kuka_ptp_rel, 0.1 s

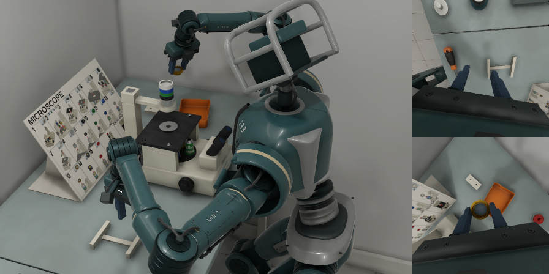R joints 129 65 -114 104 -92 90 -111, 482 -378 226, 30 -20 -93, -54 -84 1, 41. L joints 117 78 -98 126 -75 101 122, 333 318 176, 0 0 -100, 95 -30 0, 48. Torso joints 292. Base. Camera -217 1270 1161, 28 -78 -56, -94 -33 -1

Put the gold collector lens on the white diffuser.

R: PTP_REL {A1 0.96, A2 -1.09, A3 1.91, A4 1.60, A5 1.91, A6 0.88, A7 -0.99}
R: GRIP(31.0)
L: PTP_REL {A1 0.01, A2 0.05, A3 0.01, A4 0.02, A5 0.00, A6 0.01, A7 -0.03}
